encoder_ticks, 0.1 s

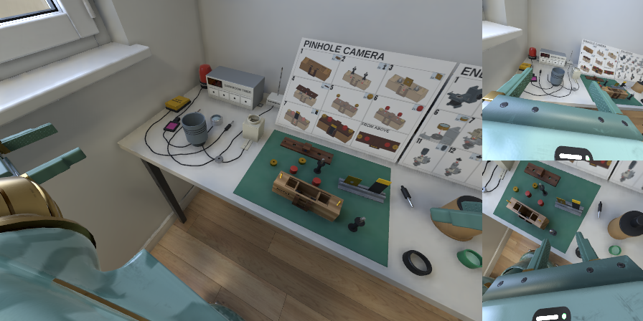R joints 76 58 -47 133 -134 100 -6, 484 -178 196, 40 38 -83, 68 -73 0, 50. L joints -24 -2 96 140 -83 84 -70, 225 460 230, 100 -6 -7, -6 -100 2, 110. Torso joints 207. Base. Head 32 50. Camera 191 41 473, 55 35 -76, 53 -85 0
2918,2704,1516,3558,528,3189,1979,50,1770,2027,3136,3642,1103,2999,1252,110,207,0,0,2048,2416,2612

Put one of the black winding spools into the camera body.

2919,2703,1516,3558,528,3189,1978,50,1770,2031,3133,3641,1103,2999,1259,110,207,0,0,2048,2416,2612
